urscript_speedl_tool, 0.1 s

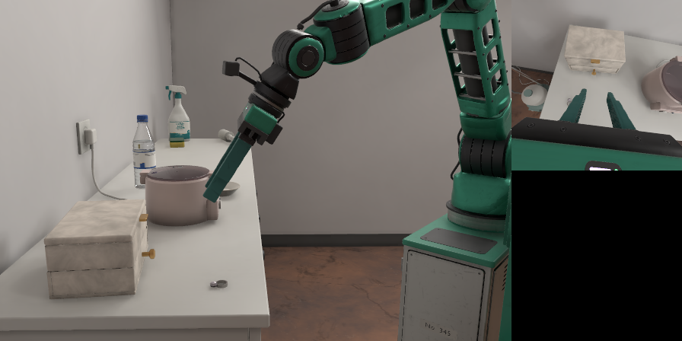R -74 208 772, -53 85 -1, -5 -1 100, 50. Camera 349, 0 22 98, 100 0 0

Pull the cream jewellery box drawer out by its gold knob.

speedl(in_tool([0.037, 0.002, 0.208, 0.09, 0.14, -0.11]), a=5)
rq_move(155)
